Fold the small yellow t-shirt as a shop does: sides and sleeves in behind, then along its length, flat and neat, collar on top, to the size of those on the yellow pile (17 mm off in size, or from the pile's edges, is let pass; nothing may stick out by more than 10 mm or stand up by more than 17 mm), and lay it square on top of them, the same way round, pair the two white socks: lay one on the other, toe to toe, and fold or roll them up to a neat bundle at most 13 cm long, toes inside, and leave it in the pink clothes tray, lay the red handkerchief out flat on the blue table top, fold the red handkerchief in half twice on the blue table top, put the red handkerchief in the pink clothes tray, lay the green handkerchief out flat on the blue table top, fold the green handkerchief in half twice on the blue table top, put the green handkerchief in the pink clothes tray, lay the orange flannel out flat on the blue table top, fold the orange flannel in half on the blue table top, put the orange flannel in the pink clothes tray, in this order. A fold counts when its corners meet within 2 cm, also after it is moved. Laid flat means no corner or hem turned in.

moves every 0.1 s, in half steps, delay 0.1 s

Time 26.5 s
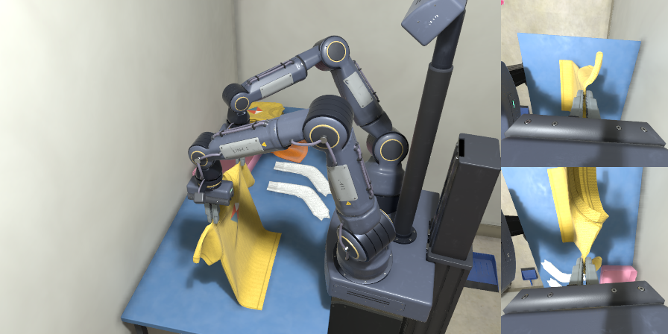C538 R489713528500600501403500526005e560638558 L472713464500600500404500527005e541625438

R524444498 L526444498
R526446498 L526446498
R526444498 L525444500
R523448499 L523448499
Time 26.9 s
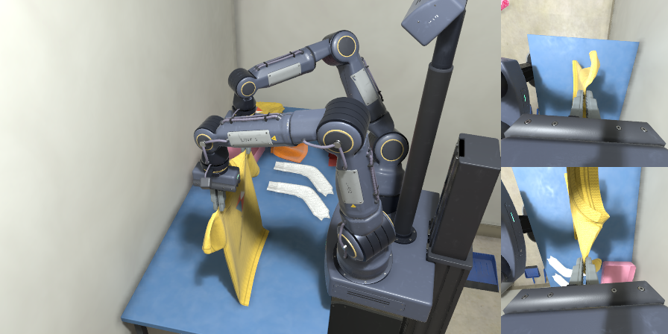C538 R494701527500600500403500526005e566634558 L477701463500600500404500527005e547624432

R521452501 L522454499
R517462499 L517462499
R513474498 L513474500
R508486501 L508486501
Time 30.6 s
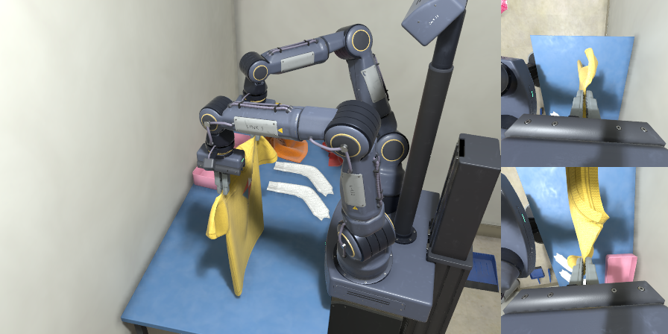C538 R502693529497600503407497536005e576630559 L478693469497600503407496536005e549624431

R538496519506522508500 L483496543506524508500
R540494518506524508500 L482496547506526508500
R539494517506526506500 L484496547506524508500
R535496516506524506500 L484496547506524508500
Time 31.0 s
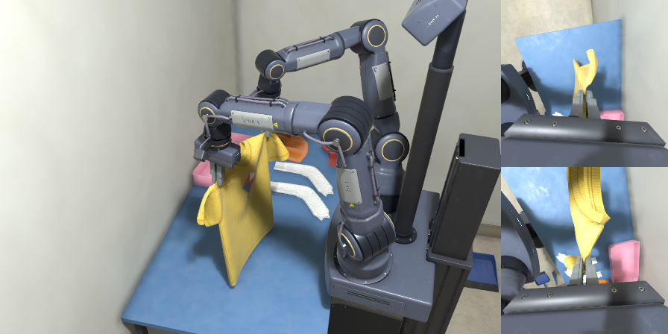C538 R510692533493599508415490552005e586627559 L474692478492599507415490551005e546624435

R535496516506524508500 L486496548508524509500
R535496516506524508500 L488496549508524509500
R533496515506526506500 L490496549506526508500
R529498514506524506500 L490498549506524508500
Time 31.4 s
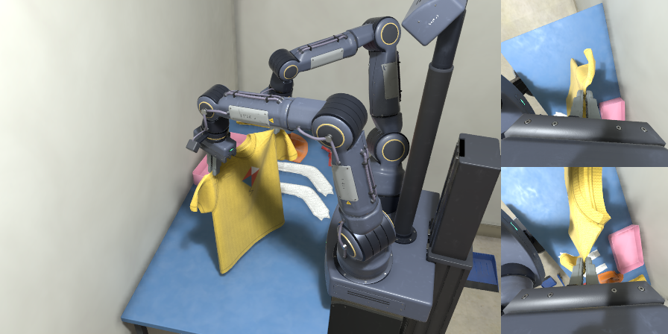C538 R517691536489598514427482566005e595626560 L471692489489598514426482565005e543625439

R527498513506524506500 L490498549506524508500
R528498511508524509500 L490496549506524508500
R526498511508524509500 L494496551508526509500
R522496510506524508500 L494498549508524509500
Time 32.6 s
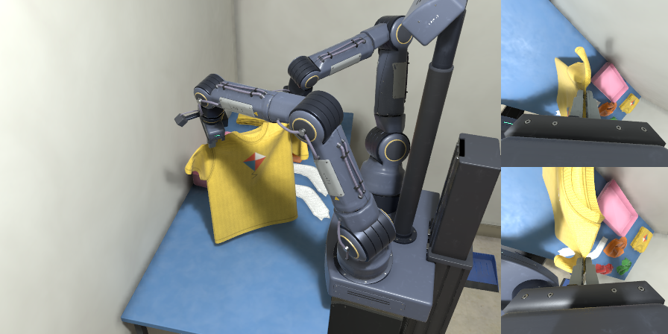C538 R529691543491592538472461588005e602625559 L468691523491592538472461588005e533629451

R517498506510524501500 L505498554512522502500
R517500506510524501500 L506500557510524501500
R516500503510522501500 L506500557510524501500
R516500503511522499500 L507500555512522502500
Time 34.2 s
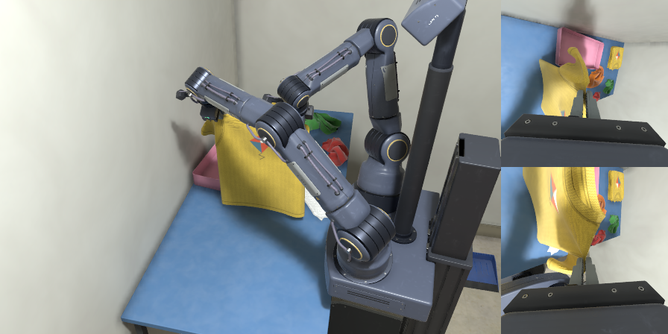C538 R537692546517579559521439576004e589625554 L472692563516580558521440577005e516647471

hold
hold
hold
R501500496
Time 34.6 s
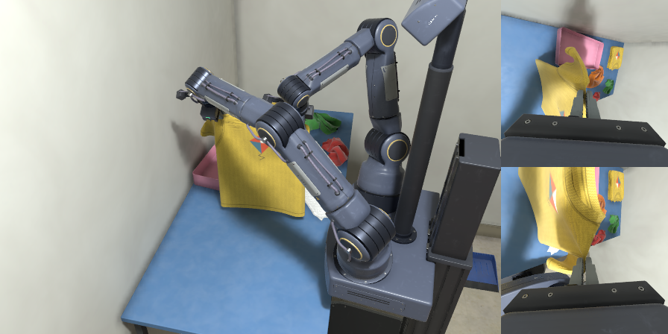C538 R537692546516579559521439577004e590625554 L473692563516580558521440577005e516647471

L501498496
hold
hold
hold
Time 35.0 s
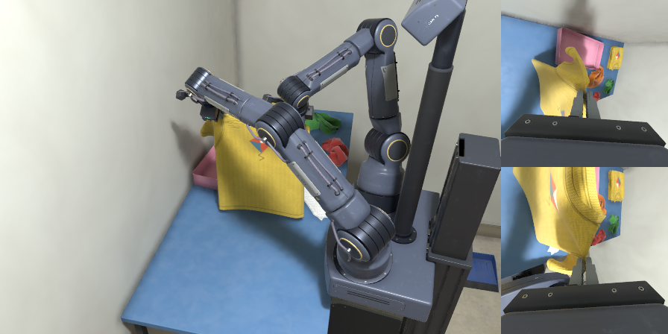C538 R536692546516579559521439577004e589625554 L472692563516580558521440577005e516646471

hold
hold
hold
hold
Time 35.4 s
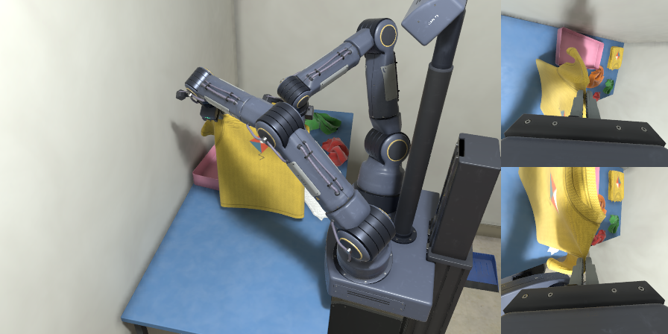C538 R536692546516579559521439577004e589625554 L472692563516580558521440577005e516646471

R501506492 L501506492
R497512484 L498514482
R494522473 L494522473
R493530466 L493530466
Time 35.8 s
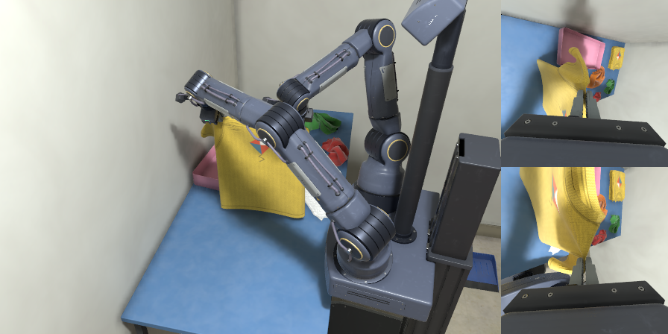C538 R536695543516579559521439577004e586625552 L472695560516580558521440577005e516645468

R492536461499500502500 L493536459
R493538459 L491538457
R491538457e455510483 L490540454
R491538457 L489540456
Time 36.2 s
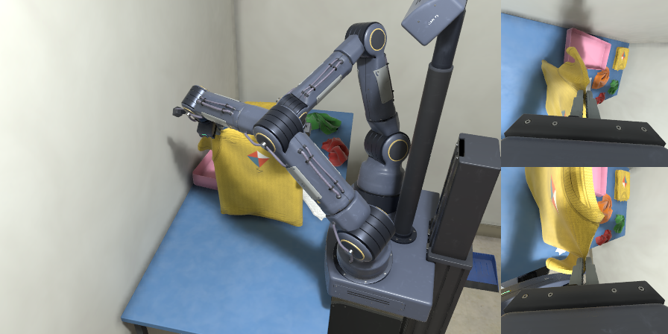C538 R533703534516579559521439577004e578626548 L469703552516580559521439577005e514644462

R489540456498500499500 L490542454
R491540457497500501500 L490540454497500501500
R491538457497500501500 L492538455
R491538457 L491538457
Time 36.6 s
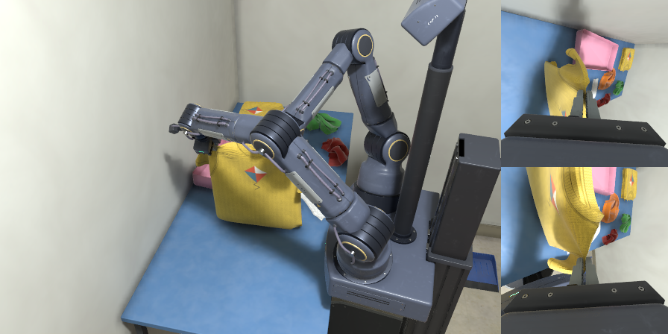C538 R531712525516580558521440577004e569629543 L467712542515580558521440577005e513644456

R490538454 L489538456
R490540454497500501500 L490540454
R489538456 L489538456497500501500
R491540457 L491538457
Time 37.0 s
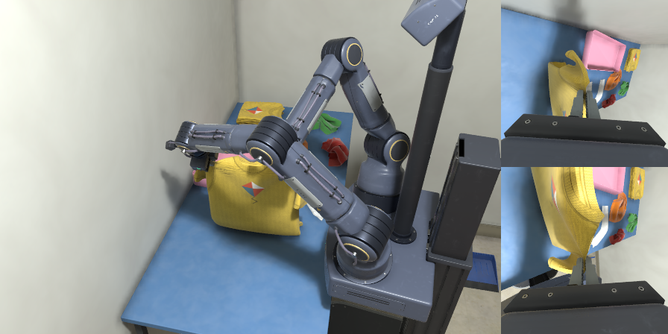C538 R528720516515581557521441578004e561633536 L464721533515581557521441578005e510645451

R492540455498500499500 L492540455
R489538456 L490538454
R489540456497500501500 L490538454497500501500
R490540454 L491538457
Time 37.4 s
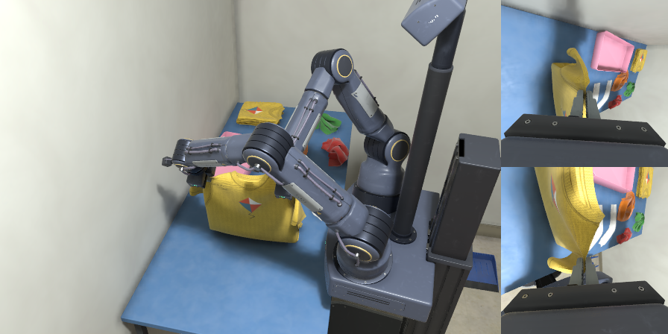C538 R526729506516581556521441578004e553638527 L462730523515581556521442578005e508646447

R492540455 L491538459e489512490
R491540457497500501500 L491540457498500499500
R491540459 L491540457
R491540457 L491540457
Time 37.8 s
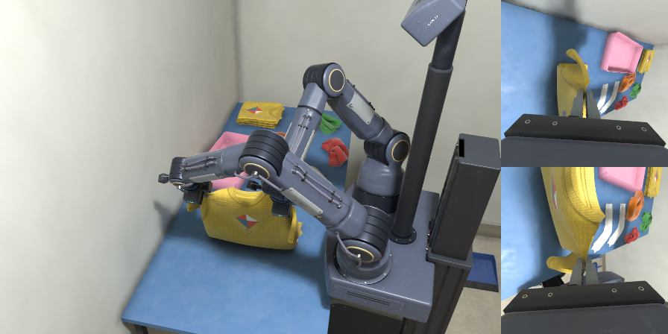C538 R523739496515582556522442579004e548644519 L459740513515582556521442579005e505649444

R491540457 L491538457497500501500
R491540457497500501500 L491538459
R491542457e475540468 L491540459
R491540459497500501500 L491540459
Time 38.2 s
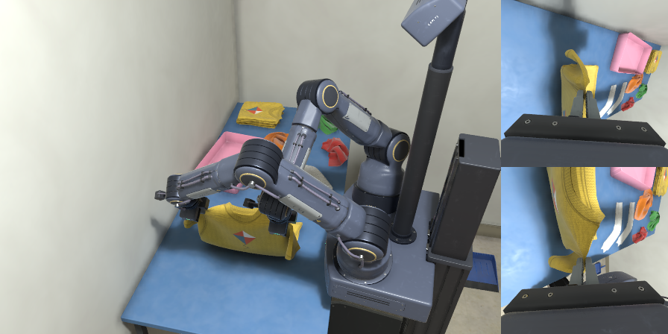C538 R521746487515582555522443579004e543652511 L457747505515582555521443580005e502652440

R491542459 L491540457497500501500
R491542459497500501500 L491542459
R492540461 L493542459
R490542461497500501500 L491542459497500501500
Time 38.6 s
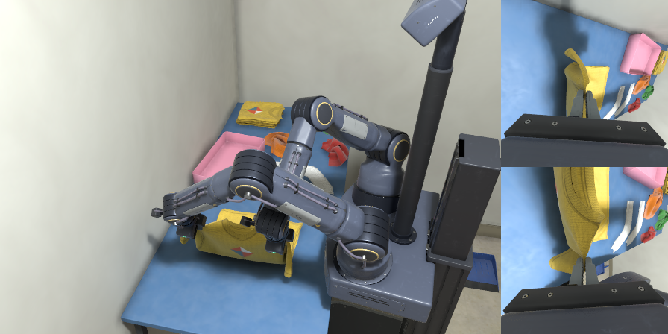C538 R518756478515583554522444580004e539661503 L454757496515583554521444580005e499657436

R491542459 L490540461
R493542459497500501500 L492542461497500501500
R493542459 L493542459
R493542459497500501500 L493542459
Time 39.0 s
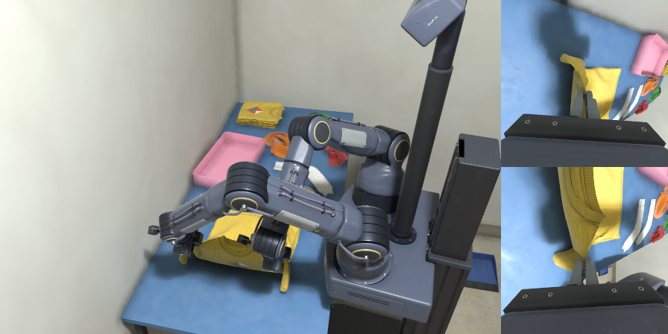C538 R516765470515583553522445580004e538670495 L452766487514584553522445581005e496662433

R491544459 L491542459497500501500
R491542459497498501500 L491542459
R493542459 L491542459497500501500
R493542459497500501500 L491542459
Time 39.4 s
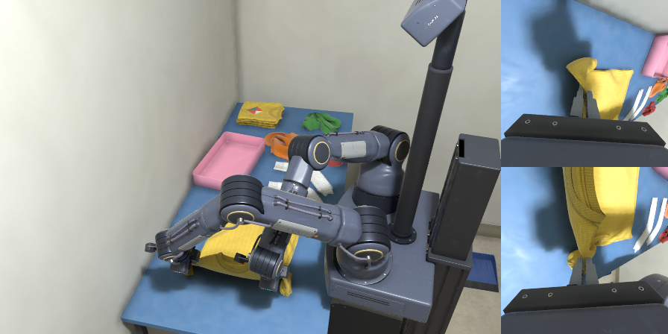C538 R513774461514584552522446581004e538682487 L449775478514584552522446581005e493669429

R490542461 L491540459497500501500
R491542459496500501500 L491542459
R493542459 L491540459497500501500
R491542457495500503500 L491540457496500501500
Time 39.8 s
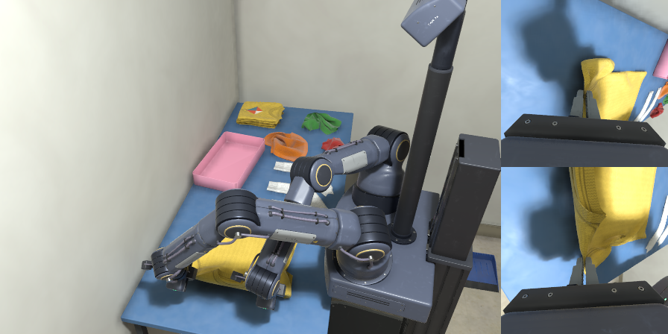C538 R511783452514585551522447582004e539695480 L447784469514585551522447582005e490676425

R490538461495500503500 L493536459493500502500
R491534463493500502500 L491534463493500502500
R494526473493500502500 L494526473495500503500
R496518480 L498518480
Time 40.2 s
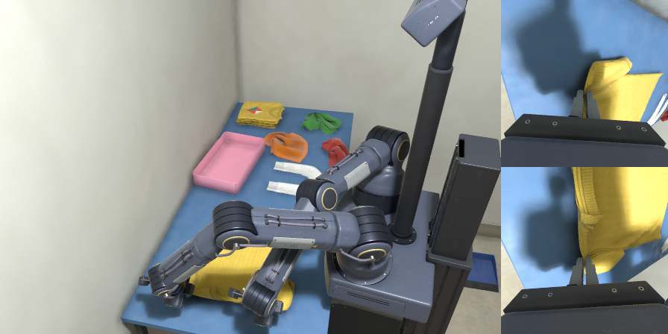C538 R509791444513587547523451584004e543709475 L445792461513587547523451584005e488682424

R499508489 L499508489497500501500
hold
hold
R503498503
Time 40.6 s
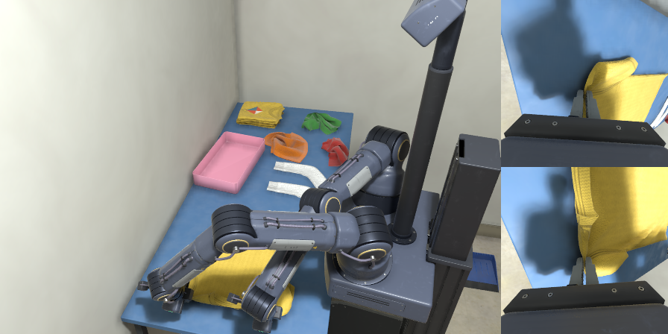C538 R508792442513587547523452584004e545713474 L444793460513588546523452585005e488683424

hold
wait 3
R503498503 L501496503
R504498506 L503496505
hold
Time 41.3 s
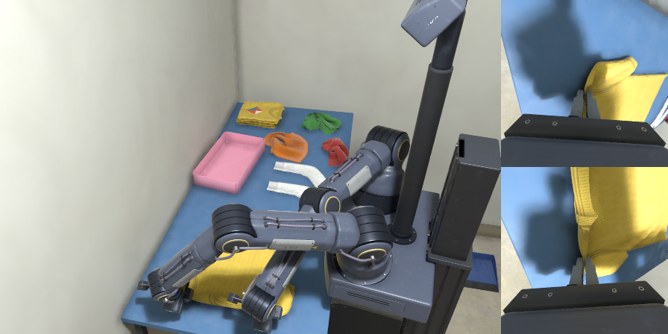C538 R508792443513587547523452584004e544711474 L444793460513588546523452585005e488682424

hold
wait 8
L502498501
R503494505497500501500 L503496503
R505490510 L503490509497500501500
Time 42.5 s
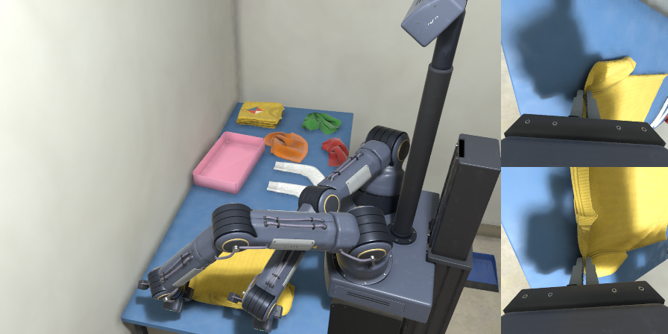C538 R508792443513588547523452584004e544710475 L445793460513588546523452585005e488682424

R507482517496500501500 L507482517
R510478527495500503500 L509476524495500503500
R511472531493500502500e474428540 L511472531493500502500
R511468535493500502500e475432544 L511468535493500502500
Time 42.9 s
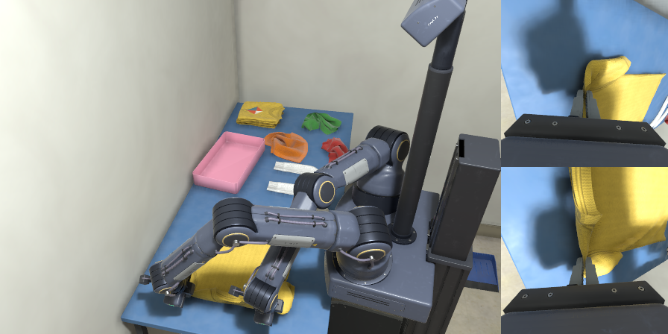C538 R509789447512589544524455586004e539696481 L445789464512589544524455586005e489677428

R511466535493500502500 L511466537492500504500
R511466535493500502500 L511466535491500503500
R513468536491500501500 L511468535491500501500
R513468538489500502500 L511468537491500501500
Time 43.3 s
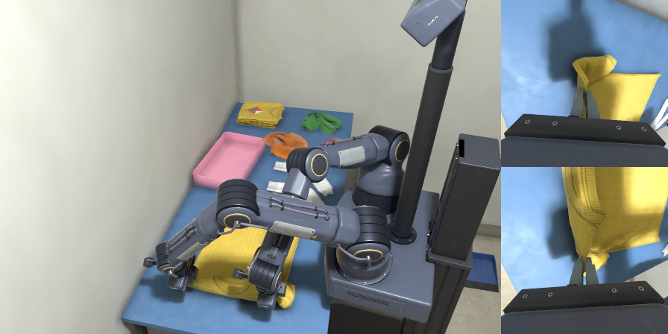C538 R511782454510592539524460588004e536682490 L448783472510592538524460589005e492669435

R513468536491500503500 L511468535491500503500
R511466535491500503500 L511466535490500505500
R511466535489500502500 L513466536489500502500
R511468535489502502495 L511466535489500502500
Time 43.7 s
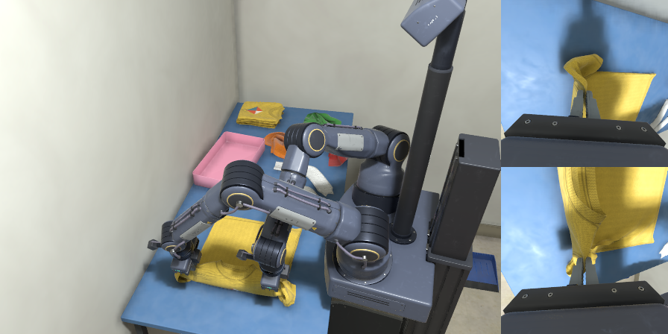C538 R514775462508595532525467591004e535669500 L450776479508594532525467591005e495662443

R513468536491502503500 L513468538489500502500
R513468536491500503500 L511468537489500502500
R511468535489500501500 L511468535489500502500
R511468537489500502500 L511466535491500503500
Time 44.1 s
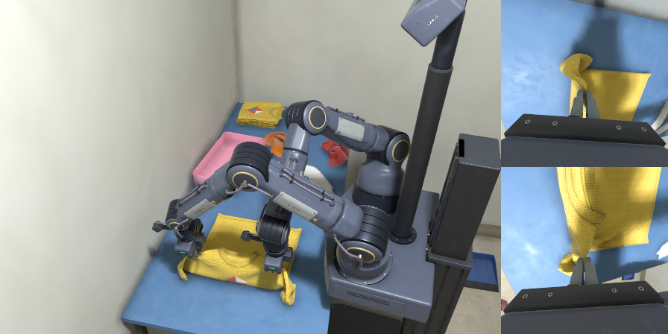C538 R516769470506597524526475593003e537659511 L452770487507597524525475594005e500657452

R511470535491500503500e509466556 L512468534491500503500
R511472531491500503500 L510470533491500503500
R509476528491500501500 L509476528491500503500
R508480522 L508482522493500502500
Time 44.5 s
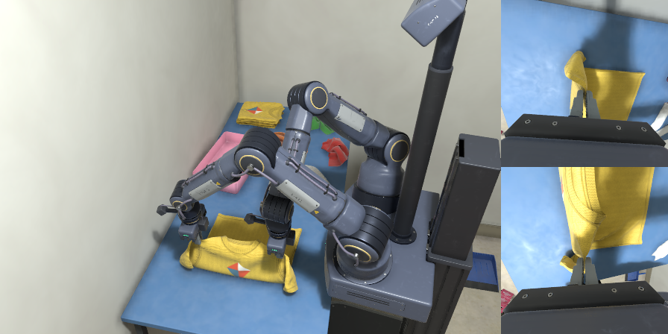C538 R518762477504599516526483595003e539652521 L454763494504599516526483595005e505653459

R506488513497500501500 L506488513
hold
R502498501 L502498501
hold
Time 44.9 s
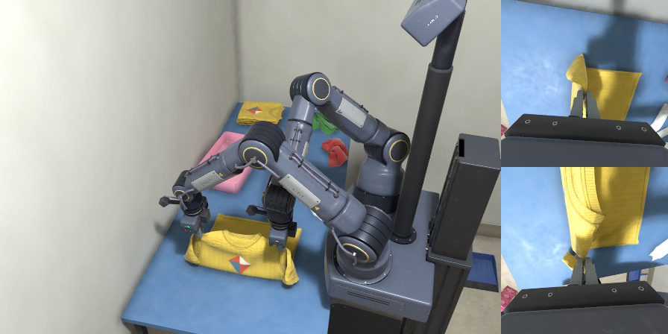C538 R518761479504599515526484595003e541651523 L454762496504599515525485595005e506653460

hold
hold
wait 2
R500500500
hold
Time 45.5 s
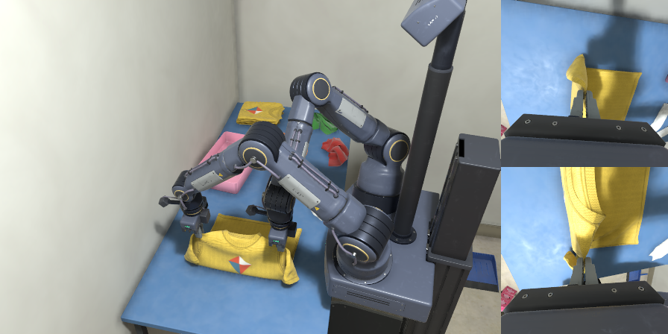C538 R518761479504599515526484595003e540651523 L454762496504599515526484595005e505653460

R502498501
hold
hold
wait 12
R504500508493500502500 L504498508495500503500
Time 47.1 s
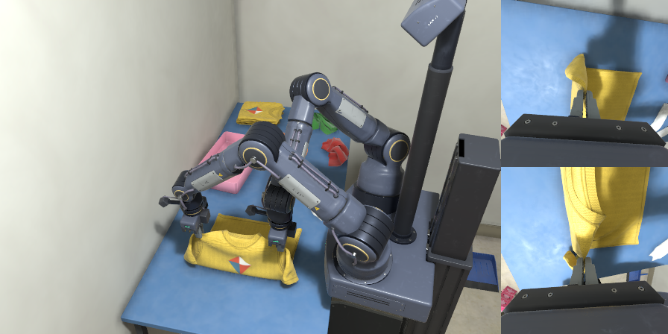C538 R518761479504599515526484595003e540651523 L454762496504599515526484595005e505653460

R508500515489500502500 L508500515491500503500
R508502526486500504500 L510502527485500506500
R510504533482500504500 L510504533481500506500
R513506538477500507500 L511504537477500507500
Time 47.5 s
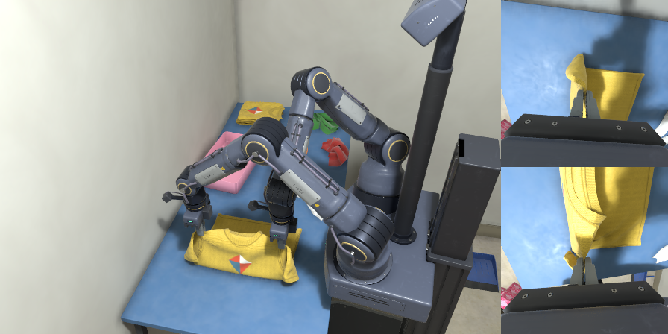C538 R519762483502600505526495596003e542648531 L455762501501600505526495596005e508654469

R514508541475500506500 L512506540475500506500e526522580
R512510540477500507500 L514508541475500506500e526528579
R513510538477500507500 L512510540477500507500e526534572
R513512536477500507500 L511512537477500507500
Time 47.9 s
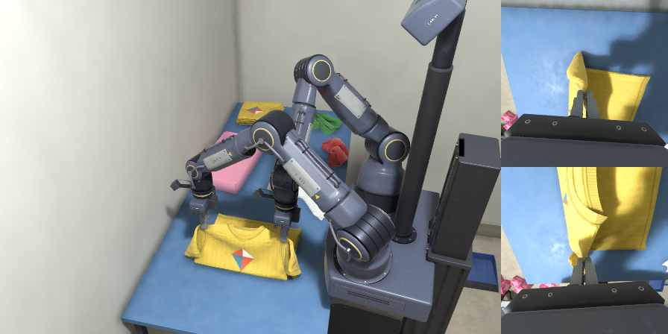C538 R522764492496599487526513596003e545646545 L458764509497599487526513596005e514659485

R511512537477500507500 L511512535477500507500
R511514537477500505500 L513514536478500508500
R513516536479500506500 L513516536479500506500
R511520535479500506500 L511518535479500506500
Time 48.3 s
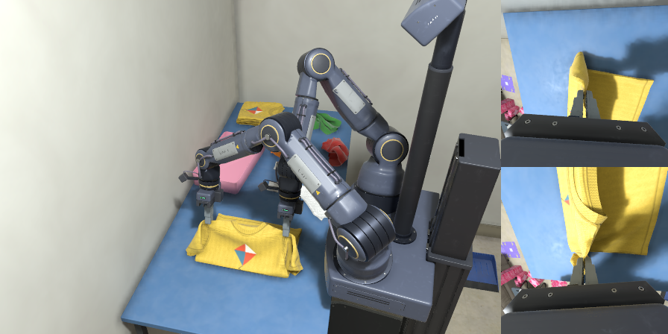C538 R524767500492595471525530592003e548647558 L460768517492595471525530592005e519668497

R511520535479500506500 L509520535479500506500
R511520531481500506500 L510522533482500504500
R510520527484500505500 L510522527484500505500
R508518520486500504500 L506516519488502504500
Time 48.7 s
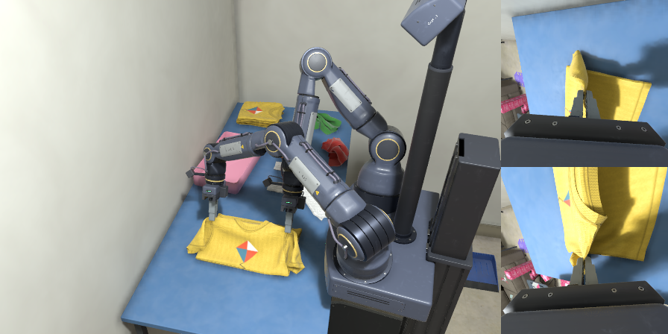C538 R526772507488590458524544587003e549653571 L462772524489590457523544587005e522681506

R506512513491500503500 L506510515491502503500
R504506506
L502500501
hold
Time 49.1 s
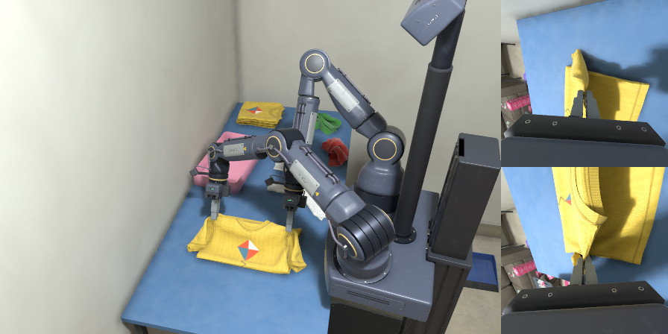C538 R526773509487588454523548585003e550656576 L462774526487588454523548585004e522685508

hold
R501498498498500499500
hold
L501500496
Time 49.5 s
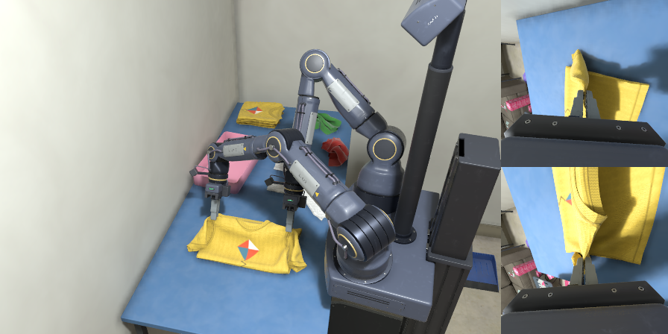C538 R526773509487588454523548584003e550657577 L462774526487588454523548585004e522685508

L500500494
hold
hold
hold
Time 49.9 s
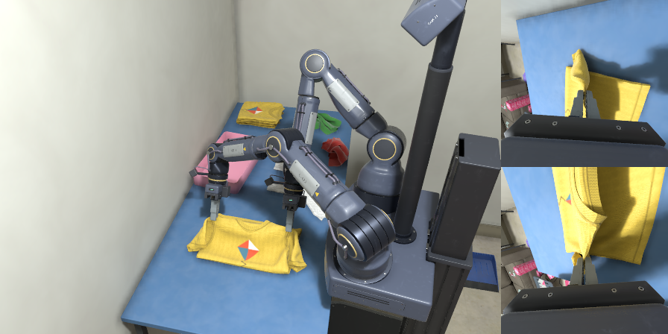C538 R526773509487588454523548584003e550657577 L462774526487588454523548585004e522685508

R501494490504500499500 L499490491504500499500
R498486482509500497500 L498482482509500497500
R493476470516500495500 L495474471516498495500
R491468463521500494500 L492470461521500494500
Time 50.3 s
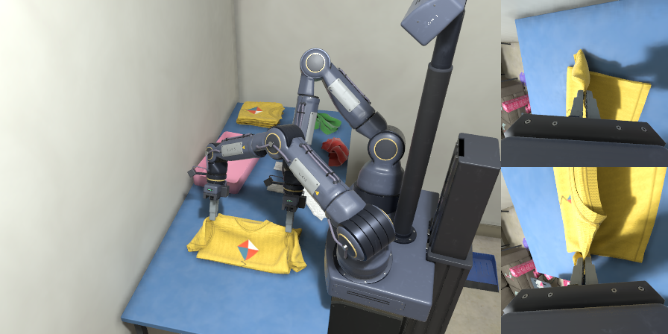C538 R525771506489591459524542587003e549652570 L461771523489591460524542588005e521678504

R490464454525500496500 L490466454525500494500
R491466453525500494500e493472428 L491466453525500494500
R489470452525500494500e488484435 L489468452525500494500
R488474454526500492500e486492436 L488472454526500492500
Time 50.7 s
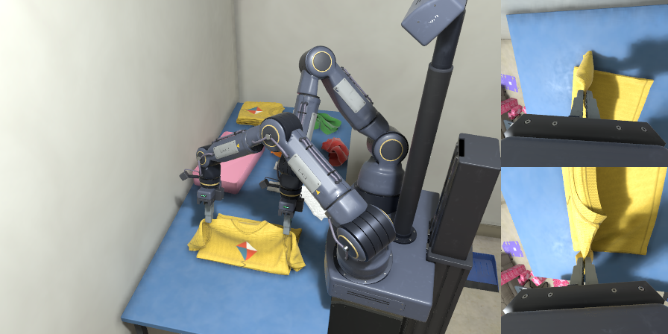C538 R523764497494597477526524594003e548645554 L459764513493597477525524594004e517663492

R489476452528500493500e485498432 L490476454526500492500
R491478453528500493500 L489478452527500494500
R491484453525500494500 L490482454527500494500
R489488452525498494500 L489484452526500492500
